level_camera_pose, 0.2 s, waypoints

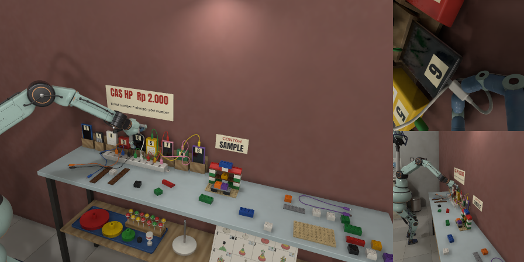R -306 654 1488, 25 58 78, 21 -82 54, 65, tips 0 -94 135, 12 6 130, -12 6 130. Base. Camera 829, 1 39 92, 100 -4 0
R424663622525558578521418554065t500500500i500500500m500500500 B500500500

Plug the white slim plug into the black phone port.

R424664622525558578521418554054t500493496i493497501m507497501
